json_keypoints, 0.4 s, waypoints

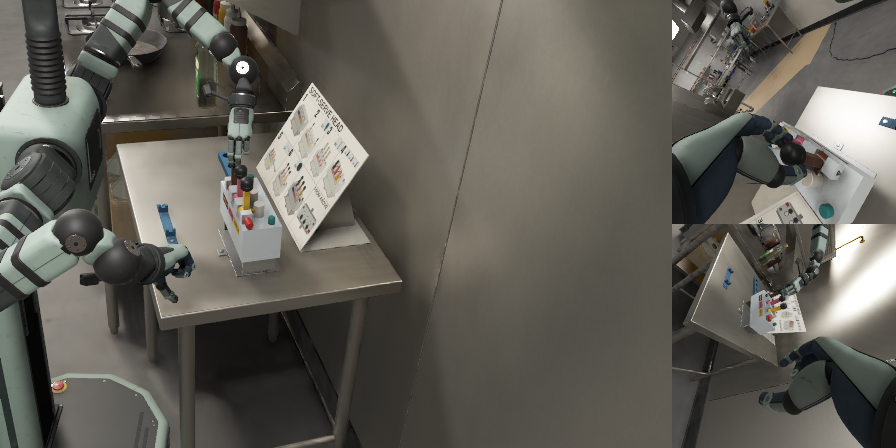R 341 -383 1118, 34 17 -93, 30 91 27, 28, tips 13 11 104, 13 67 106, 5 37 62, -8 34 55. L 420 134 1085, 0 1 -100, -1 100 1, 34, tips 12 -16 105, 20 -62 106, 5 -63 105, -9 -34 55. Base. Camera 450 -1409 1954, 12 82 -56, 99 -8 10
{"right": {"points": [300.3, -402.7, 1229.0, 333.9, -404.9, 1111.3, 348.6, -360.9, 1124.6], "thumb": [12.5, 11.3, 104.4], "index": [12.7, 67.4, 105.7], "middle": [4.8, 36.7, 62.1], "ring": [-8.3, 33.7, 55.3]}, "left": {"points": [419.3, 132.9, 1205.4, 419.2, 160.7, 1085.5, 419.8, 106.5, 1085.3], "thumb": [12.1, -15.6, 104.7], "index": [20.3, -62.4, 105.6], "middle": [5.4, -62.5, 105.1], "ring": [-8.7, -33.7, 55.0]}, "base": [0.0, 0.0, 0.000]}

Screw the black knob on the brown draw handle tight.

{"right": {"points": [300.7, -402.7, 1229.0, 334.2, -405.2, 1111.2, 349.1, -360.7, 1124.6], "thumb": [12.5, 10.9, 104.4], "index": [12.7, 66.7, 105.3], "middle": [4.8, 37.1, 61.5], "ring": [-8.3, 33.9, 55.1]}, "left": {"points": [419.5, 133.1, 1205.0, 398.7, 151.2, 1085.1, 440.6, 115.5, 1085.0], "thumb": [12.3, -15.2, 104.7], "index": [20.4, -62.1, 105.6], "middle": [5.4, -63.0, 105.1], "ring": [-8.7, -33.8, 54.8]}, "base": [0.0, 0.3, 0.000]}
